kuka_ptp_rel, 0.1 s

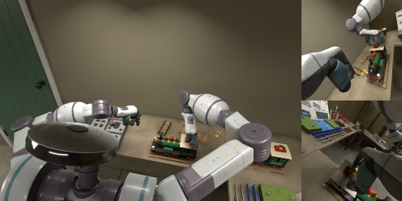R joints 135 53 -117 99 119 -108 -147, 603 -350 160, -1 0 -100, -98 -17 1, 11, tips 24 36 133, 27 79 135, 9 56 78. L joints 92 46 -62 131 53 -59 41, 605 -33 223, 16 -30 -94, -68 66 -33, 0, tips 30 -55 100, 26 -59 153, 8 -54 93. Torso joints 443. Base. Camera -212 -284 1115, 75 15 -64, 21 -98 1

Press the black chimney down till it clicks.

R: GRIP(0.0)
R: SET_thumb({thumb_x 0.1, thumb_y -1.1, thumb_z 0.1})
